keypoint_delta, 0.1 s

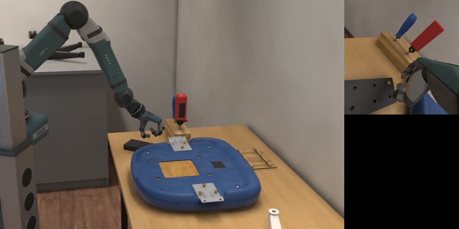R -63 728 1714, 5 100 2, 92 -6 38, 7, tips 18 31 106, 18 64 108, 7 43 74. Base. Camera 787, 1 34 94, 100 -3 0

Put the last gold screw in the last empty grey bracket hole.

R500506501495500498504500502t500500500i500500500m500500500 B500500500
